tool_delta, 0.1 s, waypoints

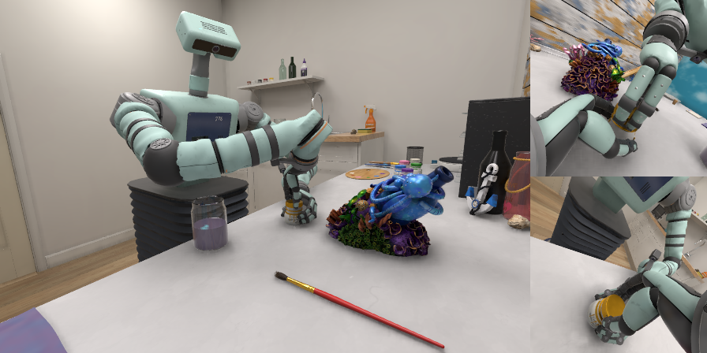R 62 197 644, 0 100 0, -18 0 98, 34, tips 11 15 104, 17 61 105, 2 63 105. L 63 233 642, -57 35 -74, -79 1 62, 37, tips 14 -14 104, 17 -62 105, 4 -64 105. Camera 254, -1 20 98, 100 4 0

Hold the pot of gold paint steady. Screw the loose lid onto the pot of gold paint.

R500499502500500568486t503531489i500480494m502487496 L498499501500499499484t502466489i499523493m500515496
